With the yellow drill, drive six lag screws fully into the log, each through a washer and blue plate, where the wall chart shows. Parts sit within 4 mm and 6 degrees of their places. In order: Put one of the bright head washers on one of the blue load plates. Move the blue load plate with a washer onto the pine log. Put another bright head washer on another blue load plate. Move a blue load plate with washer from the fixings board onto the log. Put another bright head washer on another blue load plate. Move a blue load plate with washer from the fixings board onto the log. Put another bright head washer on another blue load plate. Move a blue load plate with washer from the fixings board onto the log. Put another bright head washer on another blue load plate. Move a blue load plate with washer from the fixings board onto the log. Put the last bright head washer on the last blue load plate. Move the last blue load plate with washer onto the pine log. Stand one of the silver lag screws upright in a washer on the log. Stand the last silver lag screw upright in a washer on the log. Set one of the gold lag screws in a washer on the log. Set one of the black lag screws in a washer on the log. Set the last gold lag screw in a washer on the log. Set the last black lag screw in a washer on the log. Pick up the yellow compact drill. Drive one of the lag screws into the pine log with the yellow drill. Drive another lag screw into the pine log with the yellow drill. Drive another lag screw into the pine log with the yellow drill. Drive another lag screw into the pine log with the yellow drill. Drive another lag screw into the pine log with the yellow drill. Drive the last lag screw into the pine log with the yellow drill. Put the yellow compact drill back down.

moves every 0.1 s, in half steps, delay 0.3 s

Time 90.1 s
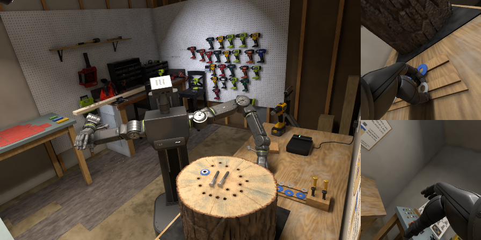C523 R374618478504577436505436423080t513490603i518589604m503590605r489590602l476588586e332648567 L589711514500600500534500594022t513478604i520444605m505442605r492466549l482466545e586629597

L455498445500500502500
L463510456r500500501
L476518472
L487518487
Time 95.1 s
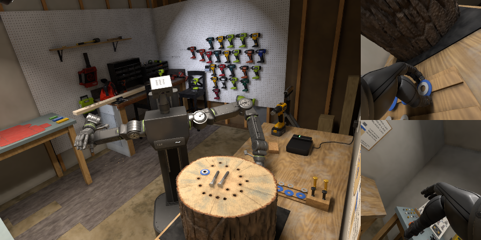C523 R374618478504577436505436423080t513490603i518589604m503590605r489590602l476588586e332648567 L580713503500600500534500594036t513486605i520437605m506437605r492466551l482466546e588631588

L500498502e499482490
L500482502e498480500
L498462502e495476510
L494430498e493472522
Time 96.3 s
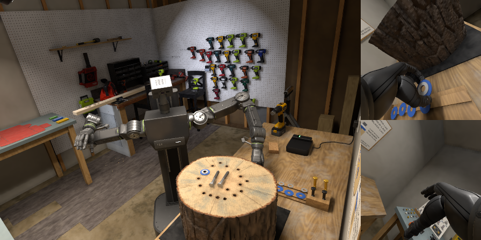C523 R374618478504577436505436423080t513490603i518589604m503590605r489590602l476588586e332648567 L576685500500600500531500595036t513486605i520437605m506437605r492465549l482466544e585620593

L459370477500494502500
L456372473500494502500
L452376469500492500500e516526433
L448388467498490500500e508502430
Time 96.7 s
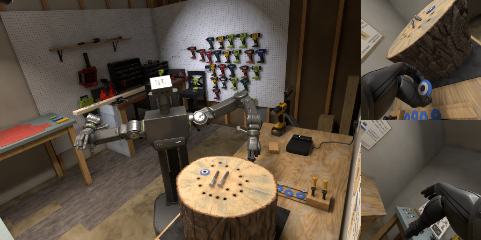C523 R374619478504577436505436423080t513490603i518589604m503590605r489590602l476588586e332648567 L569663496500600500528500596036t513486605i520437605m506437605r492465549l482466544e586619590

L444406465498490502500e489448445
L434420460500490502500
L417432449500488502500
L400446438498486502500
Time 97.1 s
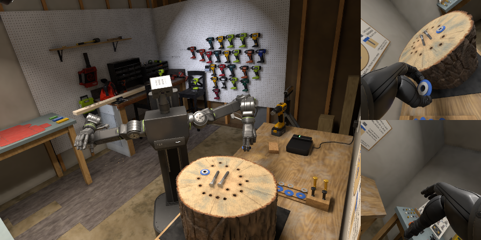C523 R374619478504577436505436423080t513490603i518589604m503590605r489590602l476588586e332648567 L562644490501600500523500597036t513486605i520437605m506437605r492465549l482466544e587619580

L388466429498486502500
L382486425498484502500
L380502425498484502500
L382514425498484502500e422436405
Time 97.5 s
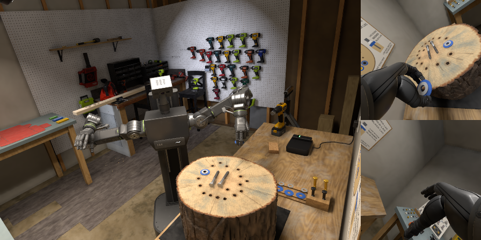C523 R374618478504577436505436423080t513490603i518589604m503590605r489590602l476588586e332648566 L549633481501600501515499599036t513486605i520437605m506437605r492465549l482466544e578597571

L382526427498484502500e434468396
L386534427498484502500e443492388
L388542429498484502500e445508384
L392546431496484502500e445518386
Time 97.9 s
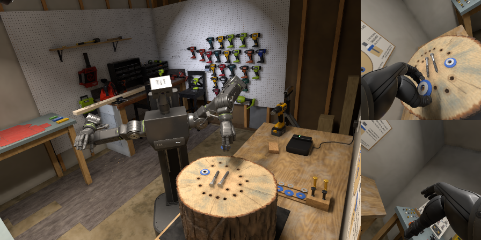C523 R374619478504577436505436423080t513490603i518589604m503590605r489590602l476588586e332648567 L529633468501600501506499600036t513486605i520437605m506437605r492465549l482466544e564585556

L400550438496484502500e449532391
L411548444498486502500e462554394
L431540456498490502500e480568407
L452530467498492502500e493570425
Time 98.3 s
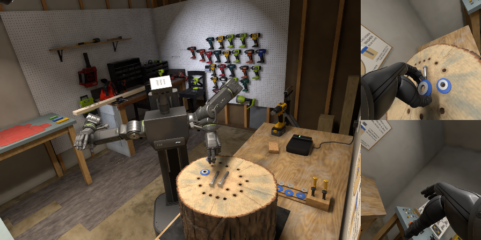C523 R374619478504577436505436423080t513490603i518589604m503590605r489590602l476588586e332648567 L511639456501600501496499600036t513486605i520437605m506437605r492465549l482466544e555587537

L475518482e499550456
hold
Lt502494499i499504500m500503499r500499499
Lr500499500
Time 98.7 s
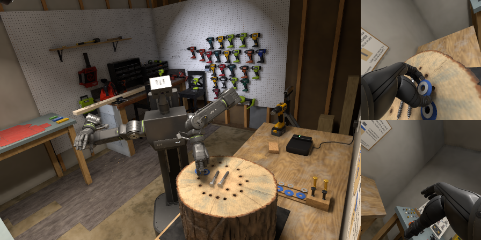C523 R374619477504577436505436423080t513490603i518589604m503590605r489590602l476588586e332648567 L500645448501600501490499599036t513486605i520437605m506437605r492465549l482466544e553597523

Ll500500501
Lt500493499i499503499r500500501
hold
hold
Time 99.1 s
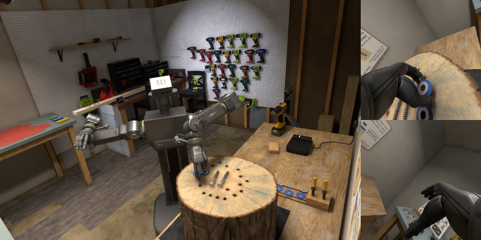C523 R374619478504577436505436424080t513490603i518589604m503590605r489590602l476588586e332648567 L499646448500600500489500599037t515487605i520437606m506437605r492465549l482466544e553598523

hold
hold
L504500502t499493499
hold
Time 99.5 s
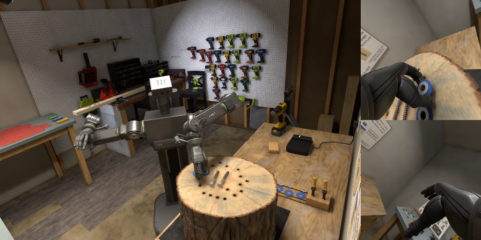C523 R374619478504577436505436423080t513490603i518589604m503590605r489590602l476588586e332648567 L499646448500600500489500599037t514487604i519436605m506437605r492465549l482466545e553598523

hold
hold
L502508504
L502516504
L502520504i500504500
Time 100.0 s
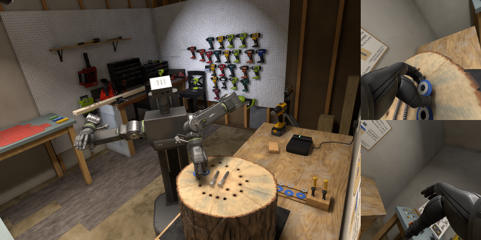C523 R374619478504577436505436423080t513490603i518589604m503590605r489590602l476588586e332648567 L499646448500600500489500599037t513486604i519436605m506437605r492465549l482466545e553598523

L502520504
L502516504
L502514502
L502510502
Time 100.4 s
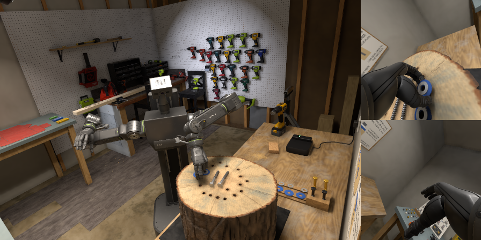C523 R374619478504577436505436423080t513490603i518589604m503590605r489590602l476588586e332648567 L499648448500600500489500599037t513486604i519436605m506437605r492465549l482466545e553598523

hold
hold
hold
hold
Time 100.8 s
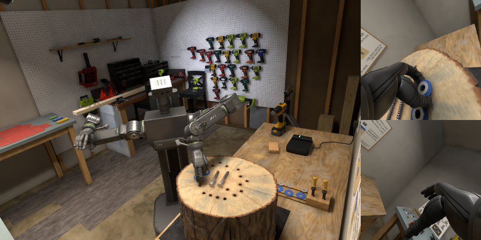C523 R374619478504577436505436423080t513490603i518589604m503590605r489590602l476588586e332648567 L499651448500600500490500599037t513486604i520437606m506437605r492465549l482466545e554599522

Lt499493499
Lt500497500i500502500m500501500
Lt500501500i500499500m500499500
hold
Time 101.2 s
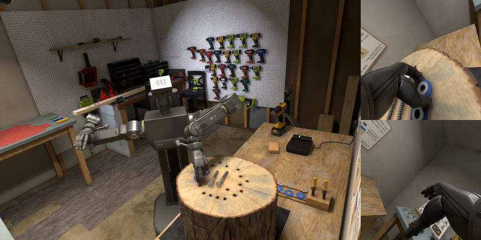C523 R374619478504577436505436423080t513490603i518589604m503590605r489590602l476588586e332648567 L499651448500600500489500599037t513486604i520437606m506437605r492465549l482466545e554599522

Lt500502500i500498500m500498500
Lt500502500i500497500m500497500
Lt500503500i500496500m500496500
Lt500501500i500496500
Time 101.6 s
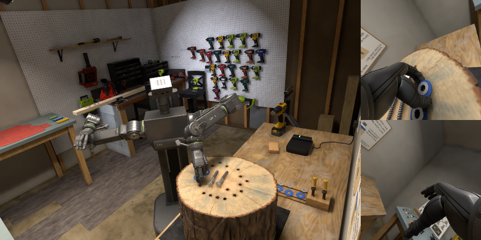C523 R374619478504577436505436423080t513490603i518589604m503590605r489590602l476588586e332648567 L499651448500600500489500599039t513488604i520436605m506436605r492465549l482466545e554599522

Li500496500m500497500
hold
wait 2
L502478502t500495500i500503500m500503500r500502506l501502505
L506456504t500492500
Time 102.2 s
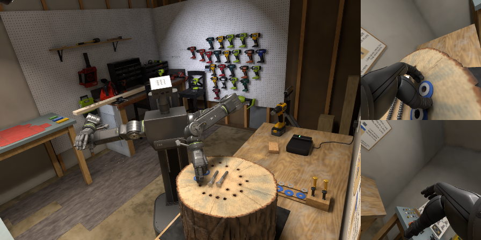C523 R374619478504577436505436423080t513490603i518589604m503590605r489590602l476588586e332648567 L499651448500600500489500599046t513490604i520431605m506432605r492465549l482466545e554599522

L521436513500502500500t501479496i499510499m499510498r500501503l500501502
L543432525500506502500t502469491i499516497m499515496r500500498l500500498
L576448543500510500500t500501500i500502500m500501500r500500501l500500501
L603472556500512500500t499514503i501495501m500495502e590526570
L620490563500514500500r500500502l500500502
